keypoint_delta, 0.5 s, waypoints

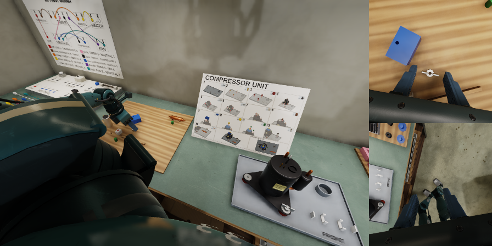R 470 276 -106, -1 100 -1, 12 -1 -99, 48. L -259 509 561, 25 94 24, 69 0 -72, 52. Base. Head 48 41. Camera 553, 0 66 75, 100 0 0

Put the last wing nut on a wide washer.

R500500500 L500516499 B500500500
